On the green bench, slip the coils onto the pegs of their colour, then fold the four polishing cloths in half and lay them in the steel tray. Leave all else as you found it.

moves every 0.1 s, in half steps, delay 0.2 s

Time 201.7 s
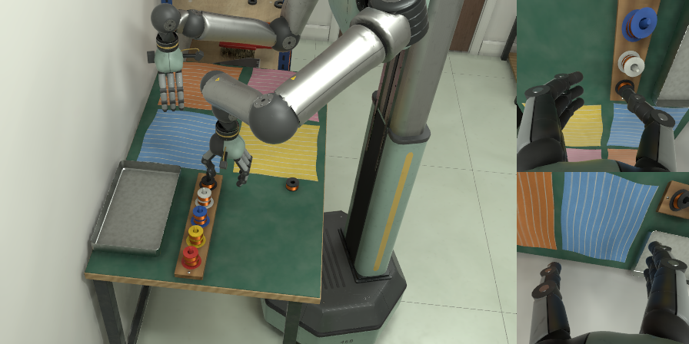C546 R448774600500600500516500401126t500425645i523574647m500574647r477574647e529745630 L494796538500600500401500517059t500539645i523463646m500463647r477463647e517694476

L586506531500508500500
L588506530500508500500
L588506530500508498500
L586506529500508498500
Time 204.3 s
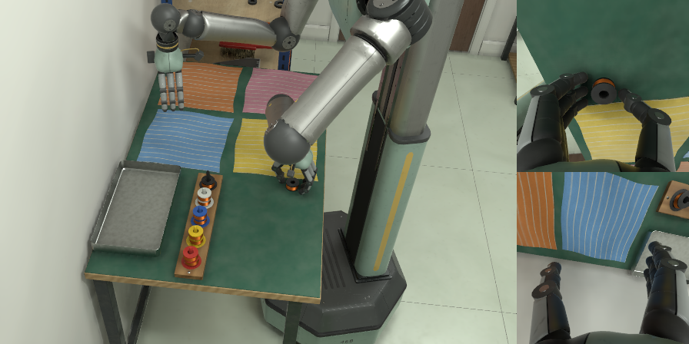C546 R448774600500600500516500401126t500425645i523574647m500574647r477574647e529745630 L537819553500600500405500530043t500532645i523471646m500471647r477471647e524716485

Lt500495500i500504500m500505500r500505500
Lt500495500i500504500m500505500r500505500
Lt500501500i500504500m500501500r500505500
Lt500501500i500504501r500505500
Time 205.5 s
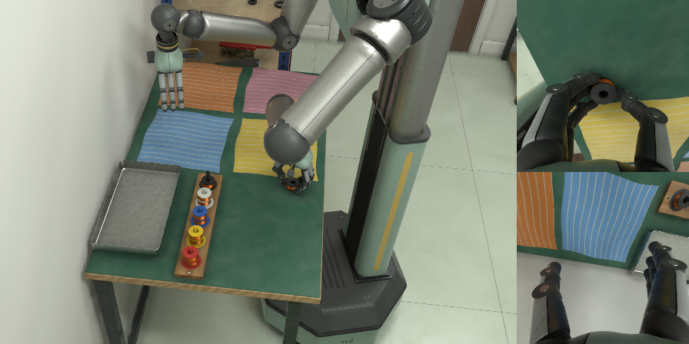C546 R448774600500600500516500401126t500425645i523574647m500574647r477574647e529745630 L537819553500600500405500530036t500529645i523487647m500475647r477488647e524716485

Lt500499499i500504499r500503499
Lt500493498i500503498m500504499r500502498
Lt500488497i500505497m500506498r500504497
Lt500489497
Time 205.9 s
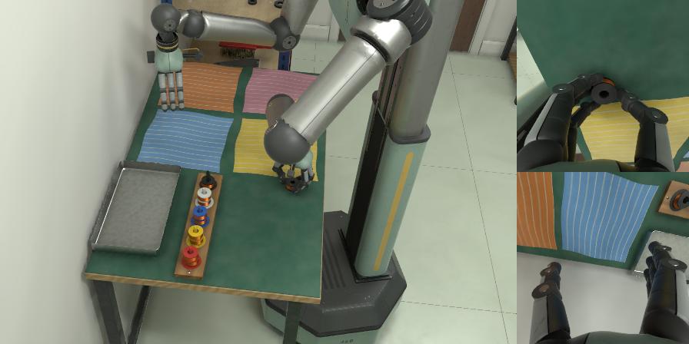C546 R448774600500600500516500401126t500425645i523574647m500574647r477574647e529745630 L537819553500600500405500530036t500529645i523491647m500476647r477492647e524716485

Lr500503499
Li500505498m500506499
Lt500492498
hold
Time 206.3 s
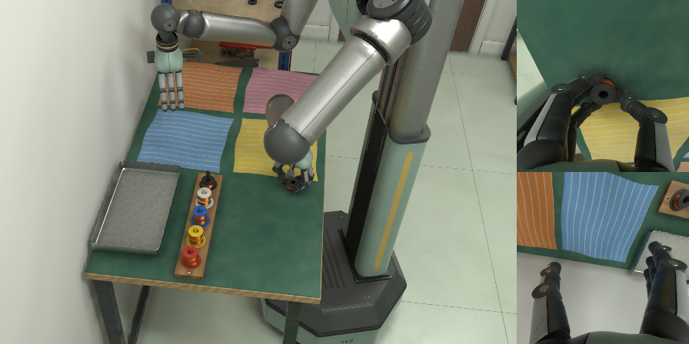C546 R448774600500600500516500401126t500425645i523574647m500574647r477574647e529745630 L537819553500600500405500530032t500526644i523491647m500476647r477494645e524716485

L502496502
L502488500
L500476500
L500460502
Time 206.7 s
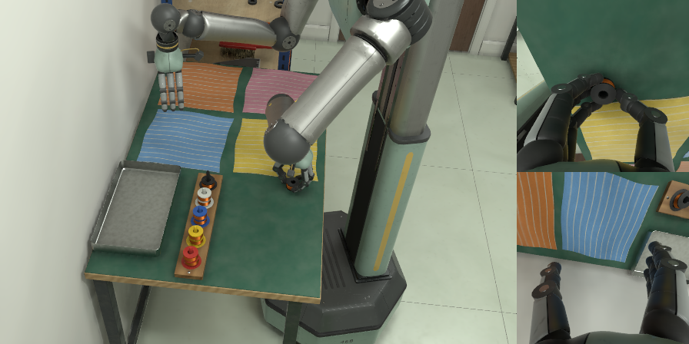C546 R448774600500600500516500401126t500425645i523574647m500574647r477574647e529745630 L537818553500600500405500531032t500526644i523491647m500476647r477494646e524716485

L498444502
L486432501
L470428498t500490498i500506498m500507498e456446503
L446442497500496500500t500489497i500507497m500508498e450432503
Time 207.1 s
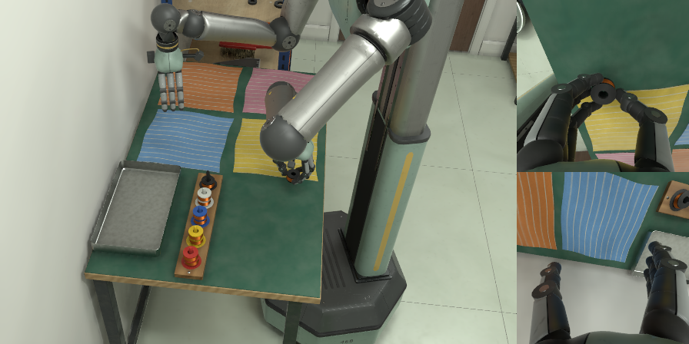C546 R448774600500600500516500401126t500425645i523574647m500574647r477574647e529745630 L536806553500600500405500530032t500526644i523491647m500476647r477494646e521711484

L428462495500490498500t500488497i500508497r500503499e466440498
L416482495500490498500m500509498
L414496496500492500500
L412500496498490500500t500488496m500510497r500503499
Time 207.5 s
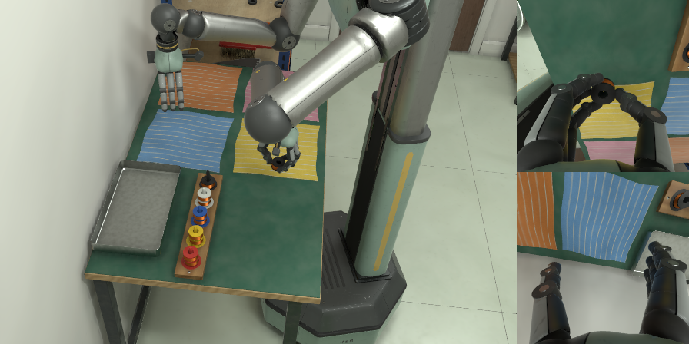C546 R448774600500600500516500401126t500425645i523574647m500574647r477574647e528745630 L520797552500600501403500525032t500526645i523492647m500476647r477494646e513699484

L412502496498490500500
L410502496500492502500
L414502496500492502500
L414500496500490500500t500492498i500506498m500507498r500501500
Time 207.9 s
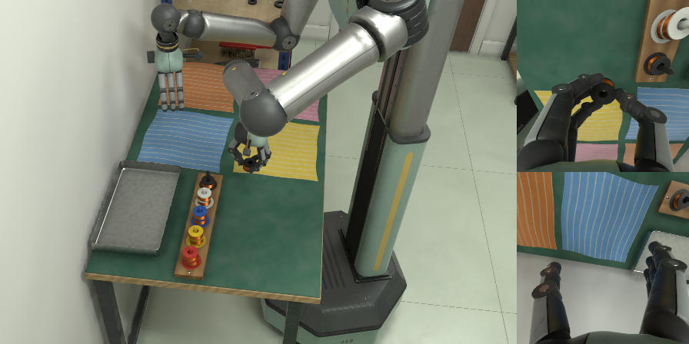C546 R448774600500600500516500401126t500425645i523574647m500574647r477574647e529745630 L500798550500600500402500518031t500526645i523492647m500477647r477494646e511696485

L418500497500492500500
L430500497500494502500
L444500498500494502500t500491497i500506497
L462500498t500489497i500507497m500509497r500502499
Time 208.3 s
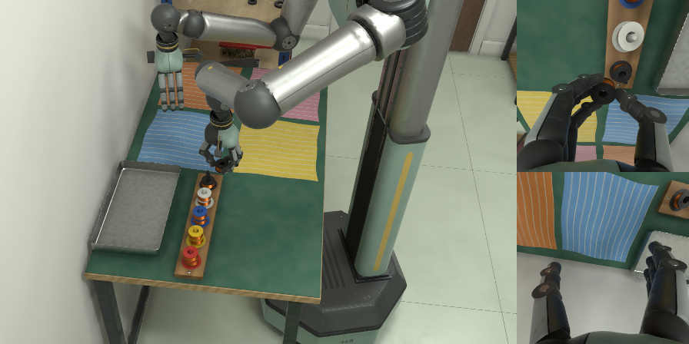C546 R448774600500600500516500401126t500425645i523574647m500574647r477574647e529745630 L482798549501600500401500513032t500526645i523492647m500476647r477494646e508694489

L478498499500498500500t500488497
L490498501500498502500t500487496m500510497r500503499
Li500507497r500502499
hold
